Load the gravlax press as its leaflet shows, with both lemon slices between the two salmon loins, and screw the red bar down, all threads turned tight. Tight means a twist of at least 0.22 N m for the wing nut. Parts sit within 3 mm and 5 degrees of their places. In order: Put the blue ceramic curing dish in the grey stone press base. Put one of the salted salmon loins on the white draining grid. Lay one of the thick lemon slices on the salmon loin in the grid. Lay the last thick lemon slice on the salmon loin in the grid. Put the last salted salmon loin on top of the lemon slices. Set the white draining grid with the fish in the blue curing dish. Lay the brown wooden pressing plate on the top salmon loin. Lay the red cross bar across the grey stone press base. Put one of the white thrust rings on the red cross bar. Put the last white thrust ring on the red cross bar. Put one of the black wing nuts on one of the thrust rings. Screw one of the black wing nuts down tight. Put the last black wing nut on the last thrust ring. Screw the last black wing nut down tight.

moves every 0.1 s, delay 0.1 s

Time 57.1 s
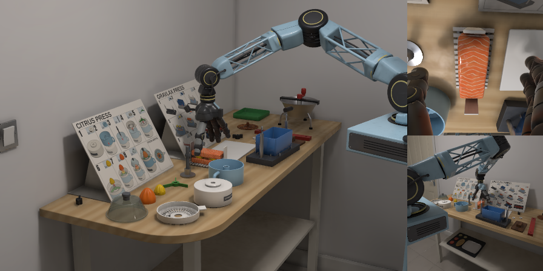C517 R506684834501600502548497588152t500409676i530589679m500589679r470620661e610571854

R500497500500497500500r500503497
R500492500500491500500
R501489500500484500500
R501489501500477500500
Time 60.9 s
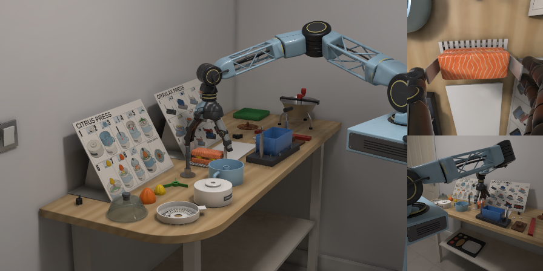C517 R507683835499600501417499555152t500407676i530583678m500584678r470624657e615583862

Rt500506502i500497501m500494502r500499501
Rt500516505i500490503m500486503r500495504
Rt500526508i500481504m500478504r500493506
Rt500527508i500478504m500477504r500492506
Ri500478504r500492506
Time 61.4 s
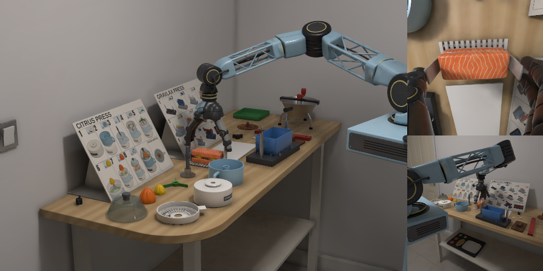C517 R507683835499600501417499555150t500410677i530580678m500583678r470621660e615583862

Rr500492506
Rt500527507r500492505
R500500500500500500500r500492505
Rr500492505
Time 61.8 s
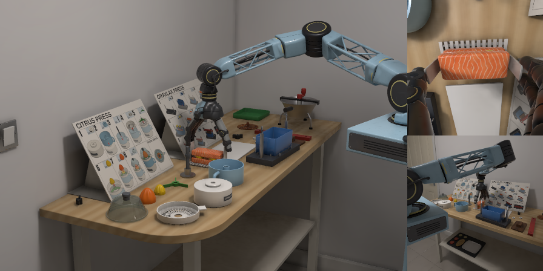C517 R507683835499600501417499555149t500410677i530579679m500582678r470611667e615583862

R500499500r500492505
R500493501r500492504
R500485504t500526507r500491504
R501478512500501500500
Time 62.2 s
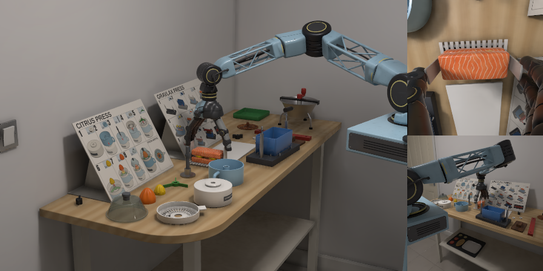C517 R507682835499600501417499555149t500410677i530580679m500583678r470601673e615582862

R503475522500503500500
R508474531500508500500
R513474534500513500500
R515478531500516500500
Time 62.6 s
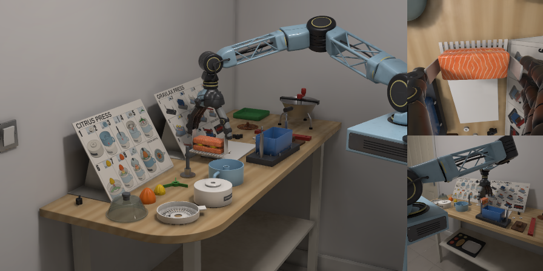C517 R509671845499600501422499562149t500411677i530580679m500583678r470596675e619578863

R515482525500517500500
R515485521500518499500
R515486519500518499500
R516487518500518500500
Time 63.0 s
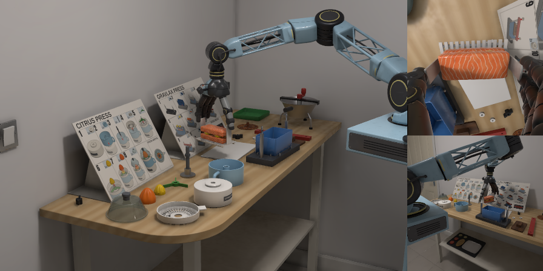C517 R515665855499600501438499578149t500411677i530580679m500583678r470595675e627572866

R517487516500518500500
R519488515500518499500
R519488514500518499500
R520489513500518500500
